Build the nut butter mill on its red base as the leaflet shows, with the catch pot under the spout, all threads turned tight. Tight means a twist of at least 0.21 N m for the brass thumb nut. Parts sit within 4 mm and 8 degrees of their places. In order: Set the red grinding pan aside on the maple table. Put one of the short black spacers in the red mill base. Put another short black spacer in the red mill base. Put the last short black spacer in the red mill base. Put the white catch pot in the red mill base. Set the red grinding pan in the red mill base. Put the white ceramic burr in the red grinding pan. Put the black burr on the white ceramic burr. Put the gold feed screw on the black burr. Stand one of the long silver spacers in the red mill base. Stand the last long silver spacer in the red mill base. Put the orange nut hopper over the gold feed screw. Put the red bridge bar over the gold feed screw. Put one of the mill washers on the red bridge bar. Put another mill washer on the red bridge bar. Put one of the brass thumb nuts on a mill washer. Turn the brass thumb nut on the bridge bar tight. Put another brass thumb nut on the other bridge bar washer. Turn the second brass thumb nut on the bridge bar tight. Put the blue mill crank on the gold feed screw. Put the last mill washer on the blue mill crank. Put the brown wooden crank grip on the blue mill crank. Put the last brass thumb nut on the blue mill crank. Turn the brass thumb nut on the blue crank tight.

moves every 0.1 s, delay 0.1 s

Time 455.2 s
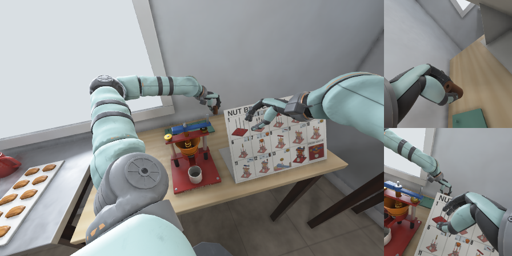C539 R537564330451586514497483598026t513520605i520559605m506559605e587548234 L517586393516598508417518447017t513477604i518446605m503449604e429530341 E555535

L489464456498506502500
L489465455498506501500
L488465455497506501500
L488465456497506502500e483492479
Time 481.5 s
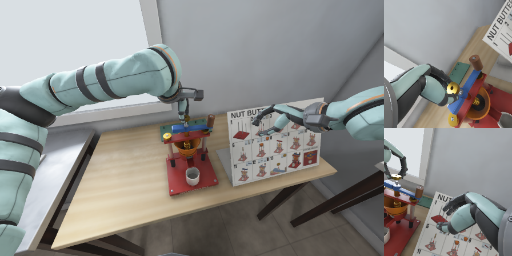C541 R547564324451586514497482598026t513520605i520559605m506559605e626538246 L490562338507600499487500401020t512479604i518444605m503448605e410534308 E508533

L500501499501500503500
L500501499501500502500
L500501499
L499502499
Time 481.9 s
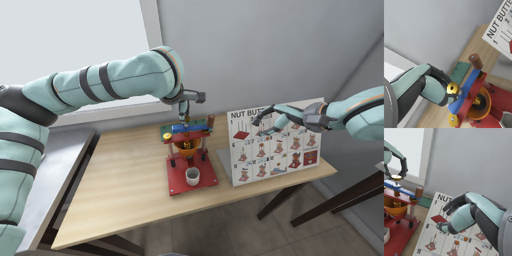C541 R547564324451586514497482598026t513520605i520559605m506559605e626538246 L490563338504600500487501401020t512479604i518444605m503448605e411533308 E508533

L499503498
hold
hold
L499499499
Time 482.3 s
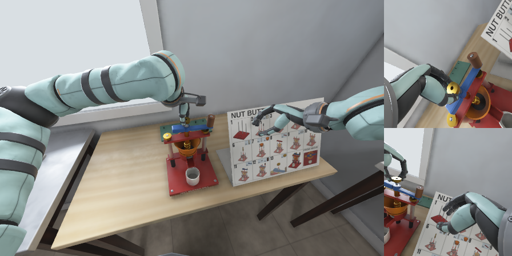C541 R547564324451586514497482598026t513520605i520559605m506559605e626538246 L490565338504600500487501401020t512479604i518444605m503448605e411534308 E508533

hold
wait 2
L499503499
L499506499
L500504499
